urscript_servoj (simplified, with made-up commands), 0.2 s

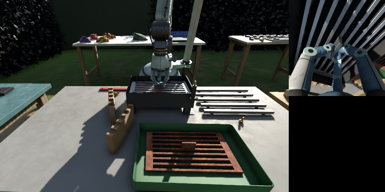R joints 15 0 127 4 42 -10, 320 -90 125, 0 0 -100, 99 -15 0, 2, tips 0 -13 146, 6 5 144, -4 5 145. Torso joints 163. Base. Camera 996 -228 451, -86 8 -50, 10 99 -2
servoj([0.2692, 0.0076, 2.2188, 0.0765, 0.7292, -0.1744])
rq_move(252)
set_thumb([0.000, -0.013, 0.146])
set_index([0.006, 0.005, 0.144])
set_middle([-0.004, 0.005, 0.145])
set_torso([0.163])
set_base([0.000, 0.000, 0.0000])

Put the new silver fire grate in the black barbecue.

servoj([0.2690, 0.0084, 2.2180, 0.0762, 0.7292, -0.1743])
rq_move(206)
set_thumb([0.000, 0.013, 0.129])
set_index([-0.021, -0.012, 0.120])
set_middle([0.023, -0.014, 0.118])
